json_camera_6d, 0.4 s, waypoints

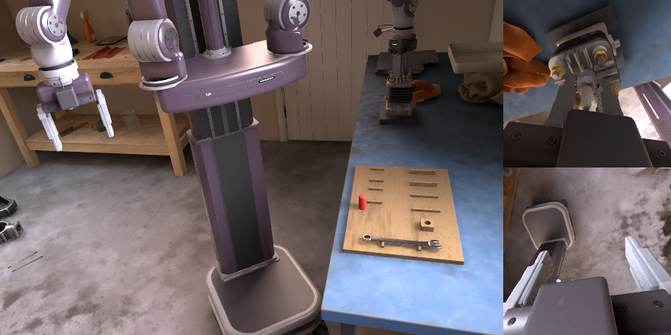R -347 -64 854, 13 85 51, -92 29 -26, 94. L 527 -342 1461, 13 85 52, -73 43 -53, 30. Base. Camera 706, -13 -85 -51
{"right": {"position": [-0.347, -0.064, 0.854], "rotation": [0.370, 0.441, -0.818, -0.920, 0.294, -0.257], "gripper": 0.094}, "left": {"position": [0.527, -0.342, 1.461], "rotation": [0.671, 0.310, -0.673, -0.730, 0.430, -0.530], "gripper": 0.030}, "base": [0.000, 0.000, 0.000]}

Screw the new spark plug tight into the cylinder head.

{"right": {"position": [-0.347, -0.065, 0.855], "rotation": [0.370, 0.441, -0.818, -0.920, 0.295, -0.257], "gripper": 0.094}, "left": {"position": [0.526, -0.341, 1.462], "rotation": [0.829, 0.196, -0.523, -0.545, 0.491, -0.680], "gripper": 0.000}, "base": [0.000, 0.000, 0.000]}
